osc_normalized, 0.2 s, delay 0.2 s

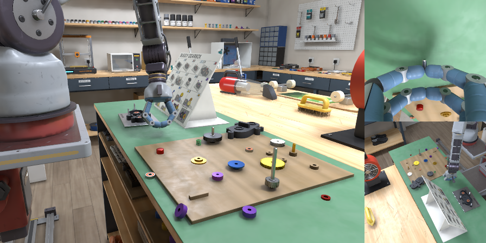R 564 231 32, -8 -34 -94, 98 -22 0, 0, tips 18 -8 131, 18 8 131, -18 7 130, -18 -6 130. Base. Camera 288 -566 289, 39 88 -27, 91 -41 0

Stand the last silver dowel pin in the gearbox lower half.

[-0.016, -0.029, 0.018, 0.034, -0.013, -0.355, 1.00, 0.000, 0.000, 0.000, 0.000, 0.000, 0.000, 0.000, 0.000, 0.000, 0.000, 0.000, 0.000, 0.000, 0.000, 0.000]
